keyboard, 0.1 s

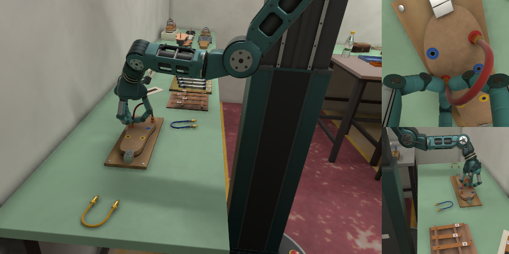R -166 412 798, -2 100 -1, 57 0 -82, 5, tips 0 -10 136, 12 7 136, -7 4 136. Base. Camera 458, 3 46 89, 100 -6 0

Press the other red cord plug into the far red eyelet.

> f2 x5 thumb 0 1 -1 index -1 0 -1 middle 1 0 -1
